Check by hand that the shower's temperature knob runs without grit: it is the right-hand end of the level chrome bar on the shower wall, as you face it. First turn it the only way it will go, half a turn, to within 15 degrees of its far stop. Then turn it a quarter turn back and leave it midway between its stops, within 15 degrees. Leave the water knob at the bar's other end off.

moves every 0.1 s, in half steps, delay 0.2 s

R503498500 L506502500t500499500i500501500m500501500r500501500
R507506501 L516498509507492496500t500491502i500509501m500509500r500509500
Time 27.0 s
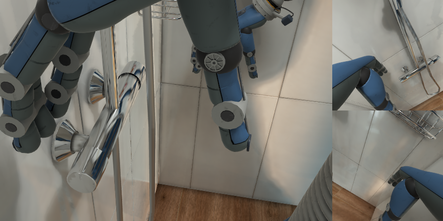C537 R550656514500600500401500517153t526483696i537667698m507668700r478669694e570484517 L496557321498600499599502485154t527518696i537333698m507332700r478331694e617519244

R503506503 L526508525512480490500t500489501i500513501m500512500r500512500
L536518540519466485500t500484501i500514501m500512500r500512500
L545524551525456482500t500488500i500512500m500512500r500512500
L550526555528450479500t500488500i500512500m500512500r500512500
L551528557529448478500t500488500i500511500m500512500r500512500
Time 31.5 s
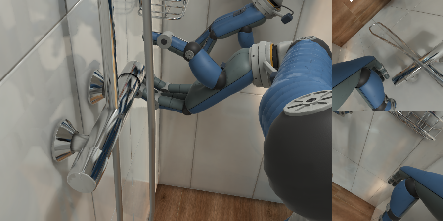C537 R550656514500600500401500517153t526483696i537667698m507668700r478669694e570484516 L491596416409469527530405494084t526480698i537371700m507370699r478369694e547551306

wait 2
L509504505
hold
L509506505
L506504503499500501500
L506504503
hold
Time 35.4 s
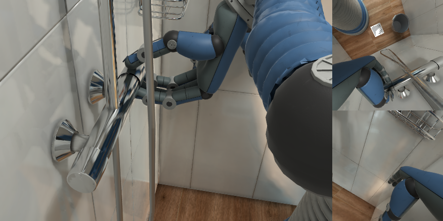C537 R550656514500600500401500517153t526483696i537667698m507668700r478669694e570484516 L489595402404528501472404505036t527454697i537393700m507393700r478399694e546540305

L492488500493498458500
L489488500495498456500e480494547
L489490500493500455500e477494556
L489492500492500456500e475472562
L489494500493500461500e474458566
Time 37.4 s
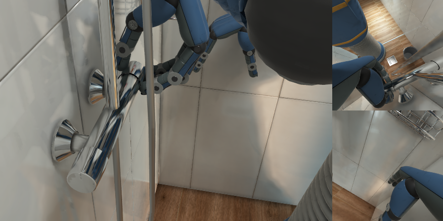C537 R550656514500600500401500517153t526483696i537667698m507668700r478669694e570484516 L488593403434575496425434512038t527456697i537392700m507392700r478398694e542522313

L511512500508500544500t500504500i500497500m500496500r500495500
L516512501508502544500t500508500i500494500m500493500r500487500e498538496
Re496508496 L517512502507502542500t500506501m500495500r500489500e500544500
L516516501507502542500i500497500
L513516504507500542500t500502501
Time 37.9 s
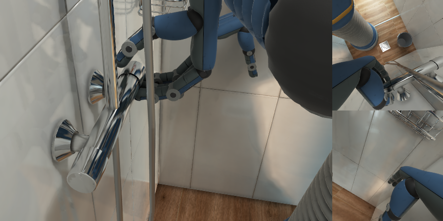C537 R550656514500600500401500517153t526483696i537667698m507668700r478669694e570484516 L488594402413549499451413508052t526463697i537386699m507385699r478388694e544524307

L511520503507500542500
L510520501507500542500
L510520501505502544500
L510518501504502542500
L509518503504502542500
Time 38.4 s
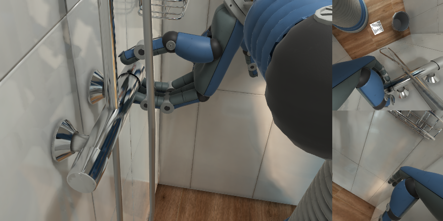C537 R550656514500600500401500517153t526483696i537667698m507668700r478669694e570484516 L488596402401510501490401501056t526466698i537384699m507384699r478384694e545535306

L506518503505500541500
L504520501505500544500
L503520503505500544500
L503518503505502544500
L501518501504500542500
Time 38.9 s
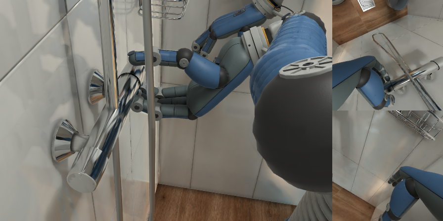C537 R550656514500600500401500517153t526483696i537667698m507668700r478669694e570484516 L488597402403474500526403494056t526466698i537385699m507384699r478383694e545548310

L500518503503500544500
L500518503504500542500
L500512503504502534500
L500508503502502524500
hold
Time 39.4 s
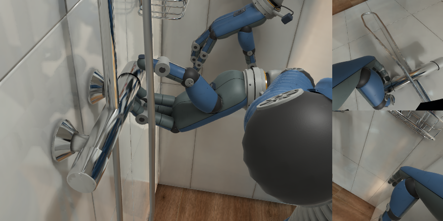C537 R550656514500600500401500517153t526483696i537667698m507668700r478669694e570484516 L488598402418443497557419489056t526466698i537385699m507384699r478383694e545560317

L503504503
hold
L504502501
hold
Lt500495500i500503500m501504500r500504500
